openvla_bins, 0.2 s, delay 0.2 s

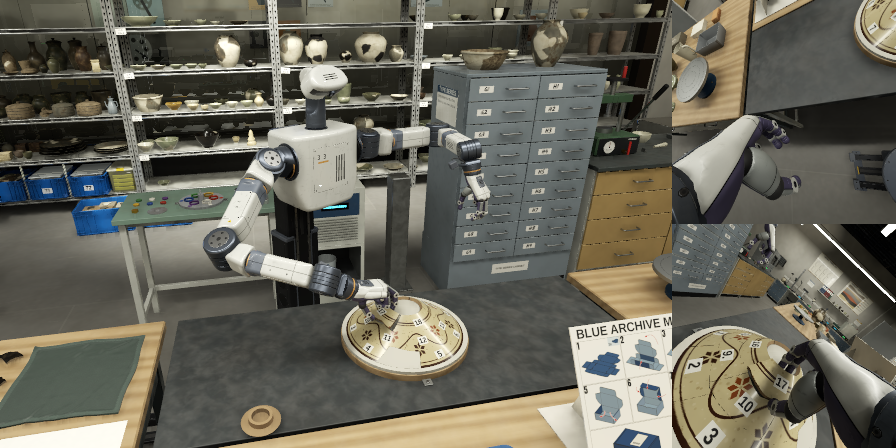R 126 240 1289, 36 80 49, 86 -49 17, 46, tips 15 16 124, 24 77 126, 6 76 125, -10 42 56, -22 42 51. L 476 -44 1676, -22 76 61, -62 -59 52, 51, tips 15 -14 125, 24 -80 125, 7 -80 125, -10 -40 66, -22 -39 59. Base. Camera 849, -2 -92 -40

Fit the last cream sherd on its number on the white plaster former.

130 129 129 129 129 125 82 128 128 128 128 128 128 128 128 128 128 128 128 128 128 128 128 128 128 128 128 128 137 128 128 128 128 128 128 128 128 128 128 128 128 128 128 128 128 128 128
